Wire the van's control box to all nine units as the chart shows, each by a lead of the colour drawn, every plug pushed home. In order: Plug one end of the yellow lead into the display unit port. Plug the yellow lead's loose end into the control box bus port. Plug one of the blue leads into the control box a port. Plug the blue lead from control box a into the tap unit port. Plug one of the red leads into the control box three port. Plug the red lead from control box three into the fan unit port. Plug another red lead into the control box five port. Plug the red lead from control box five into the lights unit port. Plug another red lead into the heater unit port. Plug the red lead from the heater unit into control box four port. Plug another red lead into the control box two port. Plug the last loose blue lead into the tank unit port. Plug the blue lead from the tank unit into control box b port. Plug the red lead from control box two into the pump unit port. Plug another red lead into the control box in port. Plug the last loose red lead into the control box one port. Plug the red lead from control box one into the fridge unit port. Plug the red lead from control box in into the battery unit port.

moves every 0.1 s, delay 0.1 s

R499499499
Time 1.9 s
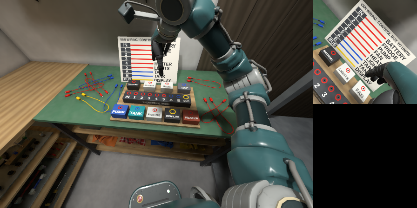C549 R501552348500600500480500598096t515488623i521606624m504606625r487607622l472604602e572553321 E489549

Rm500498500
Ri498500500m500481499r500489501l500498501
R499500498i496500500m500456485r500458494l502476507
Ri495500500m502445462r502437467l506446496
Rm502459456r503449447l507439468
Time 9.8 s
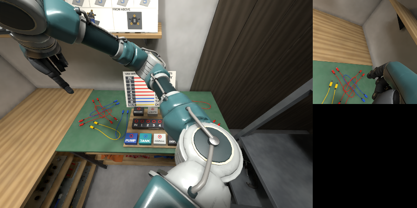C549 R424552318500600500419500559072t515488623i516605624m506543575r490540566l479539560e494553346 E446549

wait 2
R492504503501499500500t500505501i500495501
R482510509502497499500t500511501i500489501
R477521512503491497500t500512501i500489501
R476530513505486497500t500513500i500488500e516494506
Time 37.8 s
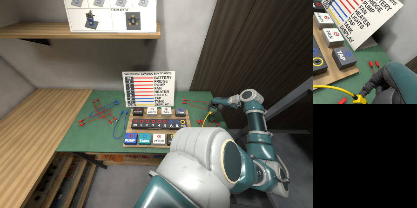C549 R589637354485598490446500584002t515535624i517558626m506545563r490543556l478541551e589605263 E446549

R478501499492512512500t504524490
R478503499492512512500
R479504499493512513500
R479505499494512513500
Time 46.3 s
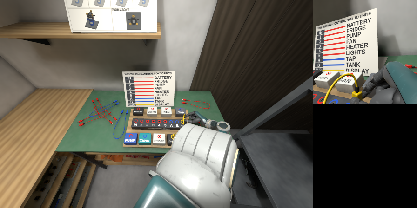C549 R552656351417556509494475597000t530539622i516558625m506545562r490543556l478541551e554631253 E446549

Rt493519492
hold
R501495501500499499500t491518493
R505488504500497497500
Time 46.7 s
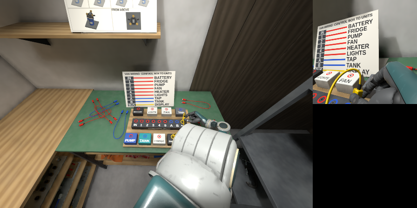C549 R552656351418556509493474596000t533542621i516558626m506545562r490543556l478541551e555631253 E446549

R509485507500493493500
R513489509499490489500t490516493i504477490
R514494510499488487500
R513497510500487486500
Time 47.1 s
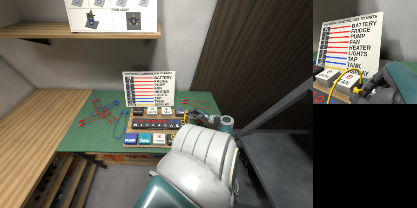C549 R556651353423564501481476595000t533543621i516559626m506545562r490543556l478541551e563628258 E446549

R512499509501487486500t488517493i502475489
R511500508501488486500
R511500509501488486500
R512501509502488486500
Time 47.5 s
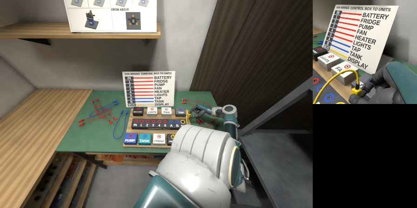C549 R562651357439578488459482589000t532541622i519559626m506545562r490543556l478541551e573622267 E446549

R512502509503488486500
R511502508503488486500
R511502508503489486500
R511504508504489486500
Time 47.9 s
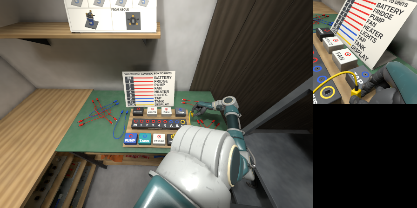C549 R569653360460590482440489579000t530539622i519560626m506545562r490543556l478541551e580616275 E446549

R511504508505488486500
R511504507505488487500
R511504507505489487500
R511505507506489487500
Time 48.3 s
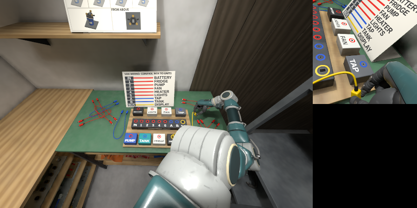C549 R575655364482597483426498567000t529539622i519560626m506545562r490543556l478541551e584611280 E446549

R511505507507489487500
R512505507508490487500
R512506506508490487500
R512507506509489487500
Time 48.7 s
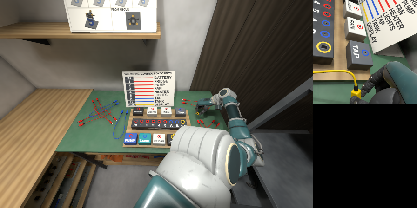C549 R582658368503600491416508554000t529539622i519560626m506545562r490543556l478541551e586608282 E446549

R512507506509489488500
R512507506510490489500
R512508506511490489500
R512508505511490489500
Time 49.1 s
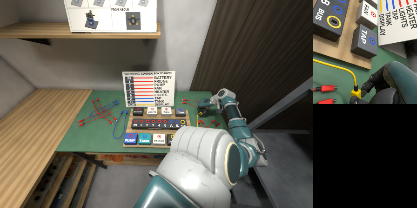C549 R588661371522597507411517542000t529539622i519560626m506545562r490543556l478541551e587607281 E446549

R512508505511490489500
R513509505512490490500
R514511506513490491500
R516514508513490492500
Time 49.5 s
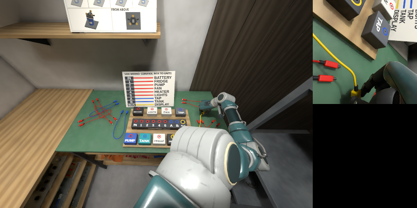C549 R595665375534590527408525531000t529539623i519560626m506545562r490543556l478541551e586608278 E446549

R516515507511493494500
R512514506506496496500
R507512504503498498500
R502508502
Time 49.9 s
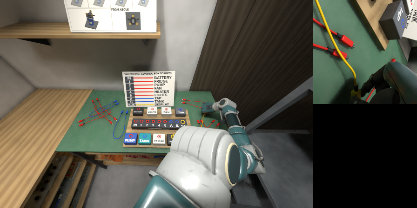C549 R602671378538581544408529525000t529539623i519560626m506545562r490543556l478541551e584611277 E446549

R499505500
hold
hold
hold
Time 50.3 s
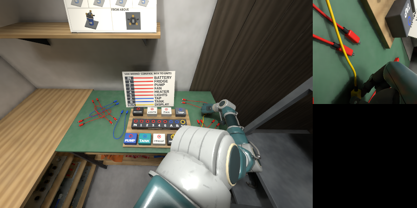C549 R603673379538581545408529525000t529539623i519560626m506545562r490543556l478541551e583611278 E446549

hold
hold
Rt496511496i500486495
Rt501500500i500499500
